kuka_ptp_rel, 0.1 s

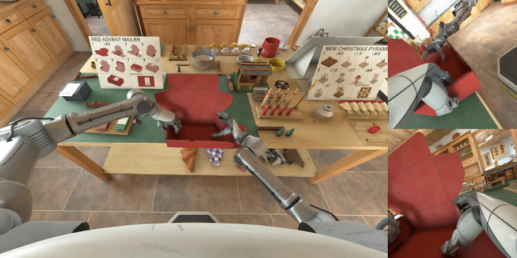R joints 4 26 -33 100 23 -10 61, 599 -107 796, 30 84 -46, 94 -18 28, 93, tips 10 -1 134, 24 110 135, 6 107 135, -12 102 131. L joints 45 48 -61 104 84 -55 -38, 560 121 797, 1 1 -100, 3 100 1, 18, tips 17 -37 131, 24 -71 134, 6 -72 133, -11 -71 131. Torso joints 740. Base. Head 0 54. Camera 121 -1 1429, 58 0 -81, 0 -100 0

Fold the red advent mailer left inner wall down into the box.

R: GRIP(96.2)
L: PTP_REL {A1 -1.12, A2 0.18, A3 1.62, A4 -1.10, A5 3.71, A6 0.93, A7 -3.97}
L: GRIP(3.0)
